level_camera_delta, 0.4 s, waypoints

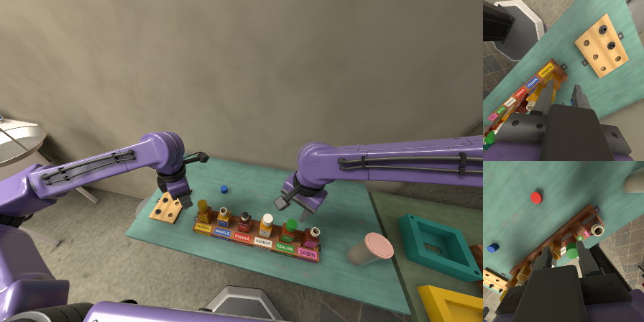R 156 447 228, 0 100 0, 73 0 -69, 51. L -178 452 272, 0 100 0, -43 0 90, 39. Base. Head 5 46. Camera 1360, 0 72 69, 100 0 0

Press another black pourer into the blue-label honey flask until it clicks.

R511517548500391500500 L380549519500432500500 B500500500 E501500
